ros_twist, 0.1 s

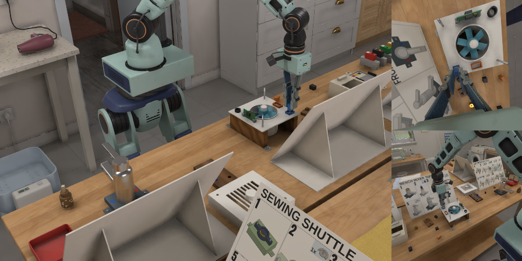R 487 279 114, 0 0 -100, -100 -1 0, 13. Base. Camera 1465 -778 921, -70 48 -54, 59 81 -5

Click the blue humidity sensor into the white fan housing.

twist: {linear: {x: 0.000, y: -0.007, z: -0.011}, angular: {x: 0.00, y: 0.00, z: 0.00}}
gripper: {position: 0.000}
cmd_vel: {linear: {x: 0.000, y: 0.000}, angular: {z: 0.00}}
